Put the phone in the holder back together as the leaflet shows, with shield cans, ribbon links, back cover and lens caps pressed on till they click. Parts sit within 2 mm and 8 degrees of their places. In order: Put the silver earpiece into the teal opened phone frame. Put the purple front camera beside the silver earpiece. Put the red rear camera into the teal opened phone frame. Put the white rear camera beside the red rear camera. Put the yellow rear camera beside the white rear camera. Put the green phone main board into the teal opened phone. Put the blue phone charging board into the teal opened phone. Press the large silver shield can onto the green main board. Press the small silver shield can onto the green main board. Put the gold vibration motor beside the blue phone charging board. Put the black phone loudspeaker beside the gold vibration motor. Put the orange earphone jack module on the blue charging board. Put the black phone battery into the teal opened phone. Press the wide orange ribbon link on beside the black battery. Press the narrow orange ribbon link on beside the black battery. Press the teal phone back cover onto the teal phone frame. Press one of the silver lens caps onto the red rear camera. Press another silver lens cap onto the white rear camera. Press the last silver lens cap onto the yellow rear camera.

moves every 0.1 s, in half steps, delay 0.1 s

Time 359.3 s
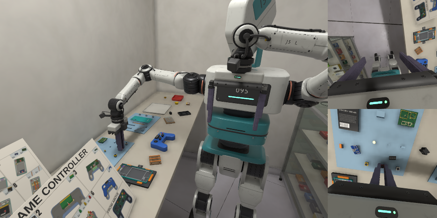C522 R438648461500600500532500595012e474552520 L553567377500600500409500542128e626513362

hold
R500488500
R501474498
R501454489
R504440475
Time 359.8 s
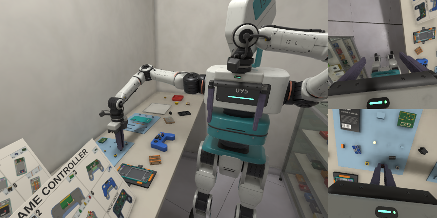C522 R438645461500600500532500595012e474551521 L553567377500600500409500542128e626513362

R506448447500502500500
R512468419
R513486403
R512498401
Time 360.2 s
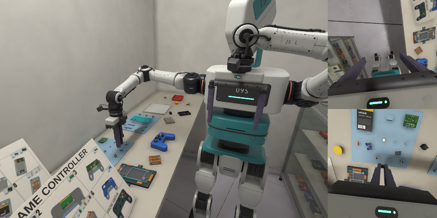C522 R440634449500600500532500595012e471553516 L553567377500600500409500542128e626513362

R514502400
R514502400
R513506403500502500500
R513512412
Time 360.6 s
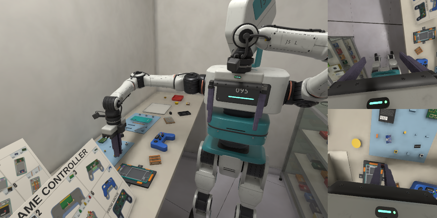C522 R443634427500600500532500595012e462559499 L553567377500600500409500542128e626513362

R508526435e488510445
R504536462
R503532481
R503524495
